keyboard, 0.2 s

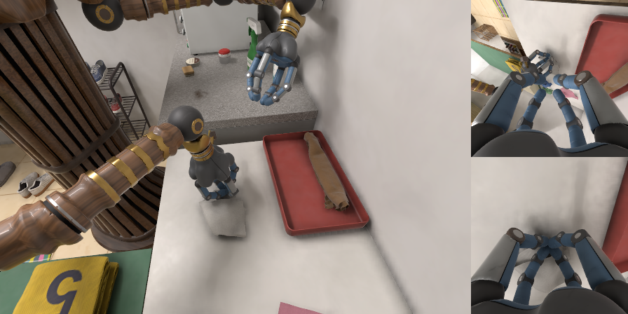R -60 582 392, 24 97 0, 68 -17 -71, 6, tips 0 -15 171, 11 -1 168, 0 10 169, -10 0 169. L 58 361 570, -40 74 -54, 45 67 59, 29, tips 0 24 179, 24 0 179, 0 -24 179, -24 0 179. Base. Camera 1419, -4 74 68, 100 5 0

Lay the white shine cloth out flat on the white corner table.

R> a2 s1 x6 thumb 0 2 0 index -1 0 2 middle 0 -1 0 ring 1 -1 1
